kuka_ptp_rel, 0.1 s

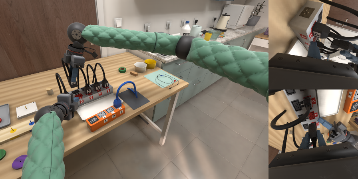R joints 72 71 -65 85 93 -80 -30, 828 -631 163, 25 23 -94, -68 74 0, 25. L joints 70 -19 -82 44 120 -32 -151, 814 -589 62, 0 -93 -37, 0 -37 93, 0. Torso joints 614. Camera 510 -87 511, 2 -81 -59, -100 -6 4

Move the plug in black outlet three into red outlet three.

R: PTP_REL {A1 -1.30, A2 0.01, A3 -0.11, A4 -0.04, A5 -0.22, A6 1.36, A7 -0.26}
R: GRIP(11.9)
L: PTP_REL {A1 -0.36, A2 -0.37, A3 1.18, A4 -1.12, A5 0.67, A6 -1.71, A7 -1.99}
